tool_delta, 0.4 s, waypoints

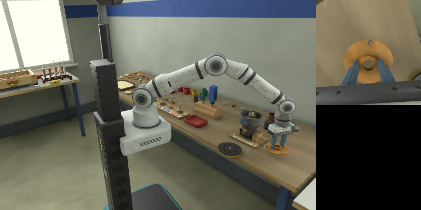R 576 658 980, 0 100 0, -97 0 -26, 40. Base. Camera 1484, -1 39 92, 100 4 0

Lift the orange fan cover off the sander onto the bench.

R500500526501501500496 B500500500
